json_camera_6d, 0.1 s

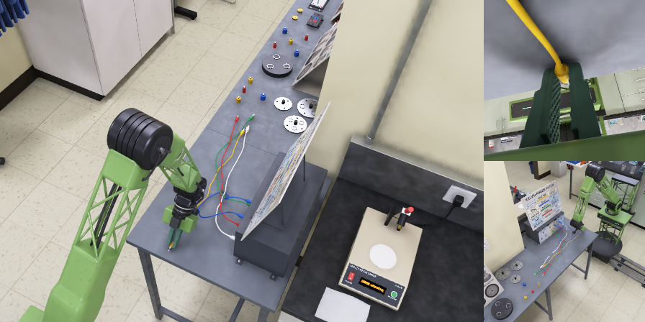R -249 304 1654, -30 91 27, 90 37 -22, 11. Base. Camera 1509, 5 -61 -79
{"arm": {"position": [-0.249, 0.304, 1.654], "rotation": [0.302, -0.175, 0.937, 0.903, 0.367, -0.222], "gripper": 0.011}, "base": [0.000, 0.000, 0.000]}

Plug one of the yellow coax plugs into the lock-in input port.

{"arm": {"position": [-0.251, 0.304, 1.642], "rotation": [0.283, -0.183, 0.942, 0.914, 0.348, -0.207], "gripper": 0.000}, "base": [0.000, 0.000, 0.000]}
